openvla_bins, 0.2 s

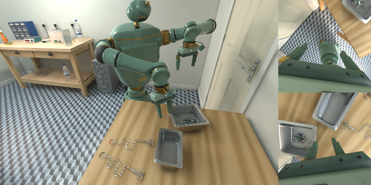R 127 102 667, 18 90 39, -89 32 -33, 46. L 296 -169 859, 5 83 56, -92 25 -30, 110. Camera 585, -5 -83 -56

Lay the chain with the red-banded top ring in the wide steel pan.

92 135 122 132 122 129 108 128 128 128 128 128 128 255
